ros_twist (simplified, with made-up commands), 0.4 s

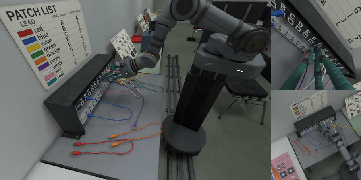R 425 -517 179, 29 -82 -49, 15 -46 87, 16. Base. Camera 843 -49 576, -66 -41 -63, -52 86 -1

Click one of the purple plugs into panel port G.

twist: {linear: {x: 0.004, y: -0.011, z: 0.000}, angular: {x: 0.00, y: 0.00, z: 0.00}}
gripper: {position: 0.000}
cmd_vel: {linear: {x: 0.000, y: 0.000}, angular: {z: 0.000}}
